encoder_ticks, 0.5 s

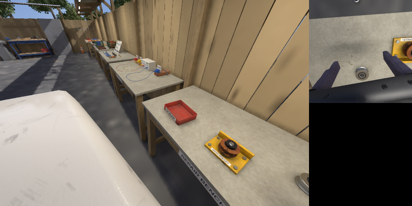R joints 96 112 -66 107 119 -105 25, 572 -244 241, -1 -1 -100, 10 99 -1, 102. Torso joints 590. Base. Camera 233 60 537, 58 56 -59, 69 -72 0
3137,3323,1296,3266,3398,854,2338,102,590,0,0,2048

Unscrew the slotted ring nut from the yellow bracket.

2963,3321,1261,3290,3390,896,2681,66,590,0,0,2048
